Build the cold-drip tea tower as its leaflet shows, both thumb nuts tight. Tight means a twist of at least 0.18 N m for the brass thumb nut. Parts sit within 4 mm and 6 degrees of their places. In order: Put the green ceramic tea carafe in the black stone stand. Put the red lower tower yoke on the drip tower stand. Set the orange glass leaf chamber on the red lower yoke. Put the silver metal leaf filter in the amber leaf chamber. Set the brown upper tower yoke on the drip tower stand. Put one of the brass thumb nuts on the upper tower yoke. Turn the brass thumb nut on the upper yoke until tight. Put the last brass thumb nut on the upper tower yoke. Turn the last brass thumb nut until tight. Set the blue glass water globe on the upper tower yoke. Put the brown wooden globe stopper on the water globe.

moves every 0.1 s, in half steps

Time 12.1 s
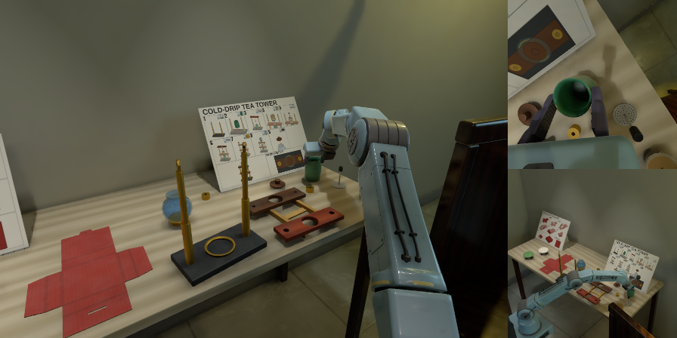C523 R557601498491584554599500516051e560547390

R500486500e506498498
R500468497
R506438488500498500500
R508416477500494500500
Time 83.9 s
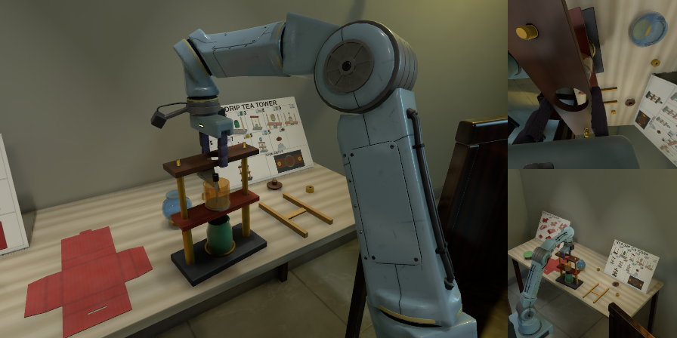C523 R473557399500600499437501577057e533508344

hold
R500500500
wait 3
R500500500500500500514
hold
hold
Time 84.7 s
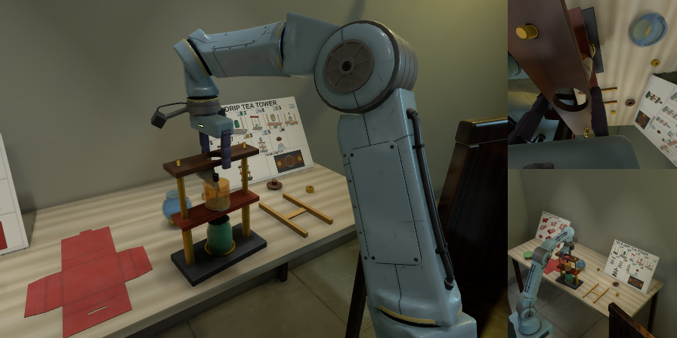C523 R473557399500600500437501577071e533508344

hold
hold
hold
R498494501
R496486505
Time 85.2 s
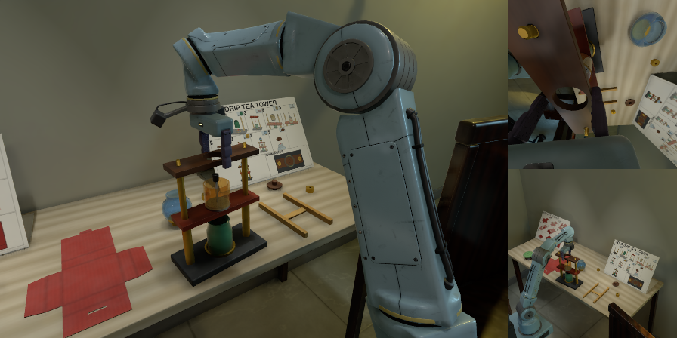C523 R473556399500600499437501577071e533508344

R498468504
R498454501
R500456500
R500472500
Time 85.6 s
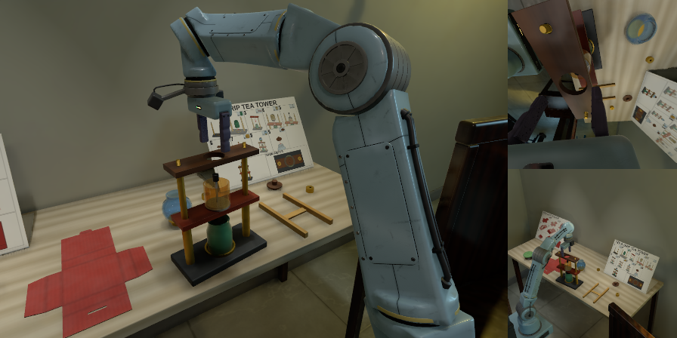C523 R472549399500600500437501577071e531508344

R500486500
hold
hold
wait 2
R500496500
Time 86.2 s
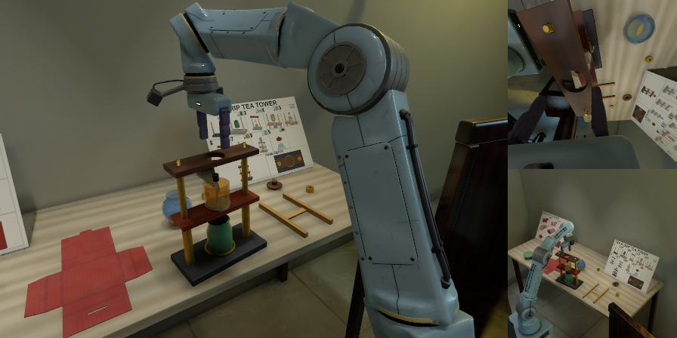C523 R472547399500600500437501577071e531508345

R500486500e503486500
R500476500e503472500
R500470500e502464499
R500462500e500462500
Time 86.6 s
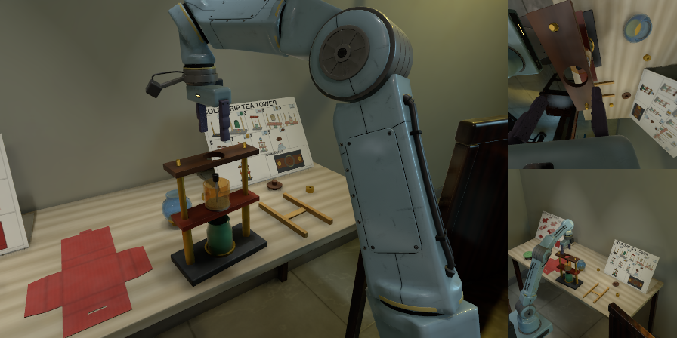C523 R472542399500600500437501577071e531503345

R500452500e500460500
R500448500e498460501
R500452500e499458498
R500458500e500458500
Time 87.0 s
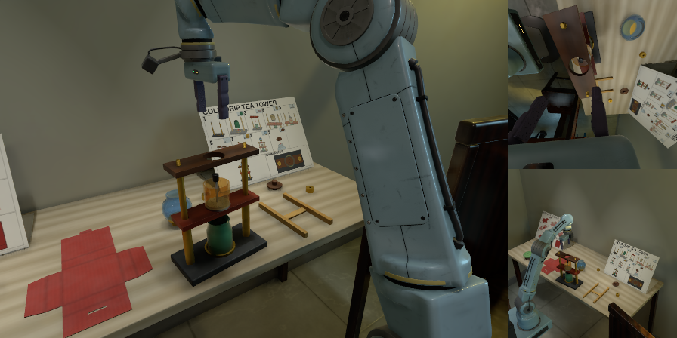C523 R472531399500600500437501577071e531494345

R500460500e502458499
R500460500e500458500
R500458500e500458500
R500456500e500458500
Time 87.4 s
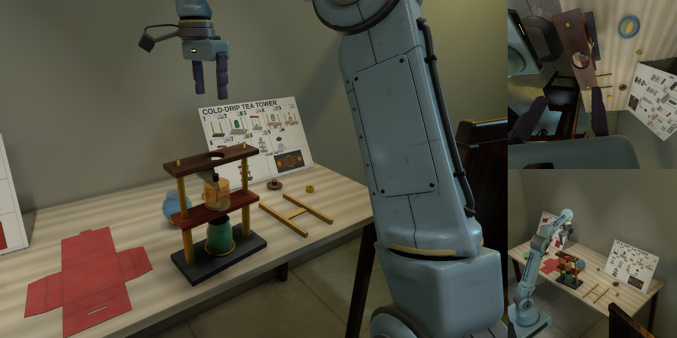C523 R472522399500600500437501577071e531485345

R500460500e500458500
R500460500e500458500
R500456500e500458500
R500460500e500458500
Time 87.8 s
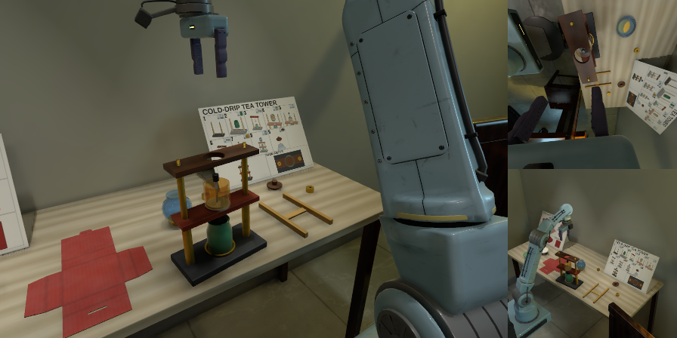C523 R472512399500600500437501577071e531476345

R500460500e500458500
R500458500e500458500
R500458500e500458500
R500458500e500458500
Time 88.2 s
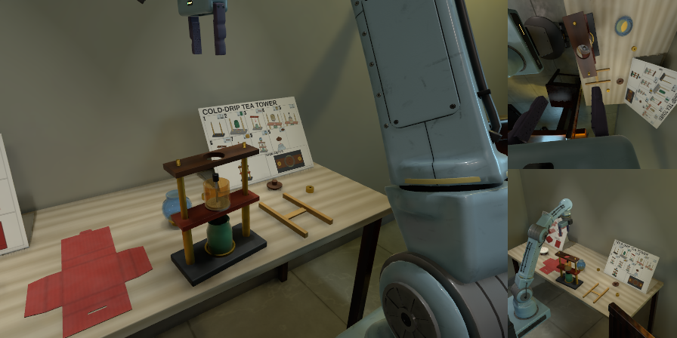C523 R472503399500600500437501577071e531466345

R500460500e500458500
R500460500e500458500
R500458500e500458500
R500458500e500458500
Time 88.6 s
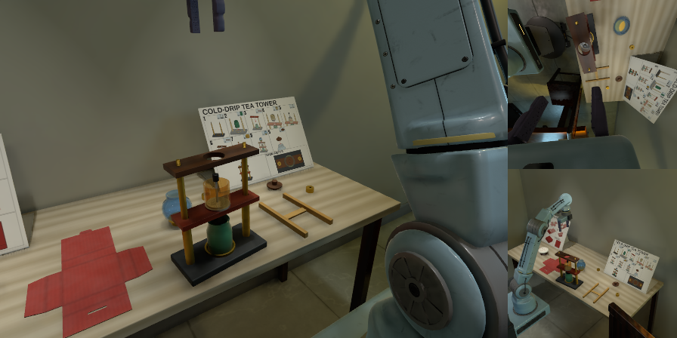C523 R472494399500600500437501577071e531457345

R500458500e500458500
R500462500e502458499
R500470500e503458498
R500482500e502470499
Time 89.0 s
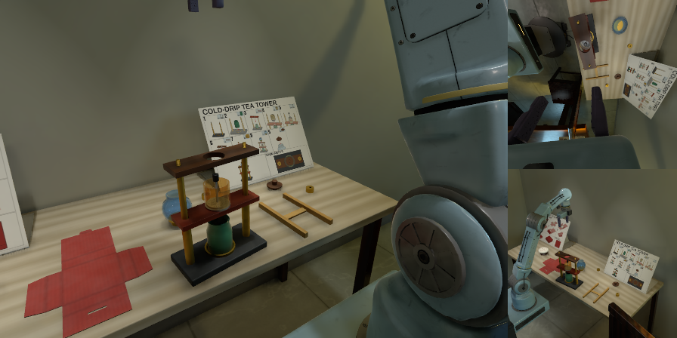C523 R472486399500600500437501577071e531448345

R500490500e502486499
hold
hold
hold
R501500502
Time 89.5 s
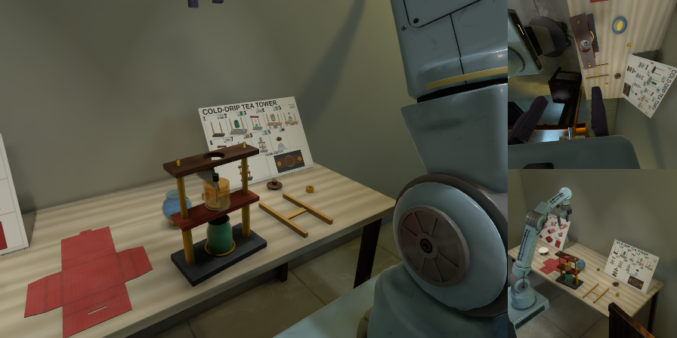C523 R472485399500600500437501577071e531446345

R509502509500496500500
R520506520500490500500
R540510538500482500500
R557516555500474500500
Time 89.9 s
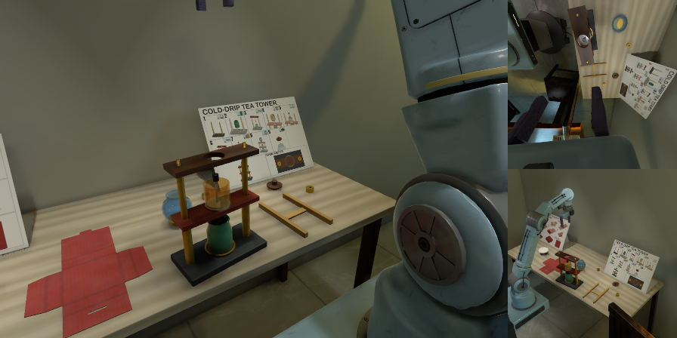C523 R477486404500600500431501572071e533446346

R568520567500468500500
R573524570500466500478
R572530569500464500500
R571538567500464500500e534518540
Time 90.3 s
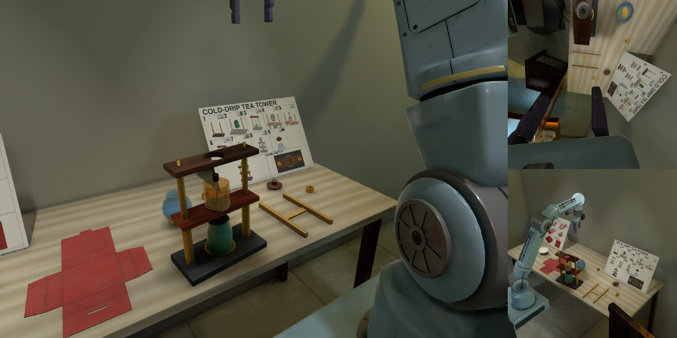C523 R493492419500600499414500552061e539449353

R567548565502464499500e535522541
R565556562502462499500
R557562555500462500500
R553572553500462500500
